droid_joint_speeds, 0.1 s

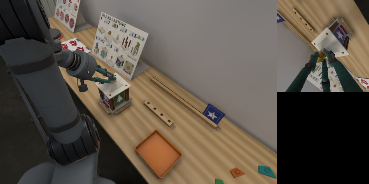R joints -20 -20 9 134 -75 51 19, 550 104 994, 52 -36 -77, -64 44 -63, 32. Torso joints 730. Base. Camera 81 -139 1490, 64 14 -76, 24 -97 2

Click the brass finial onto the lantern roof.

[-0.09, 0.00, -0.31, -0.02, 0.24, 0.25, -0.41, 1.00, 0.000, 0.000, 0.000, 0.00]
